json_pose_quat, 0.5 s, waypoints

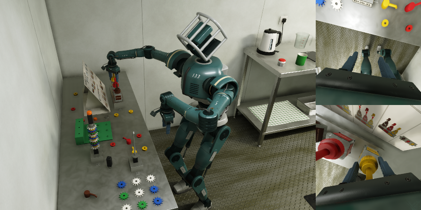R 339 -711 129, -1 0 -100, 43 -90 0, 57. L 343 102 190, 0 0 -100, -25 -97 0, 60. Base. Camera 982 1118 1157, -41 -72 -56, -87 50 0
{"right": {"position": [0.339, -0.711, 0.129], "rotation": [0.001, 0.976, 0.219, -0.004], "gripper": 0.057}, "left": {"position": [0.343, 0.102, 0.190], "rotation": [0.002, 0.992, -0.124, 0.002], "gripper": 0.060}, "base": [0.000, 0.000, 0.000]}

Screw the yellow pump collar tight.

{"right": {"position": [0.338, -0.711, 0.129], "rotation": [0.001, 0.686, 0.727, -0.004]}}
